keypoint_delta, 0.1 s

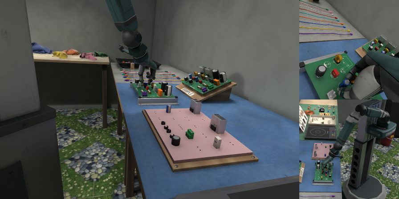R -2 193 797, -7 99 15, 79 -4 62, 14, tips 15 27 124, 15 67 126, 7 45 69. Base. Camera 1044, 3 33 94, 100 -8 0

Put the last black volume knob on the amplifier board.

R500496500504500503497500497t500501500i500500500m499500502 B500500500
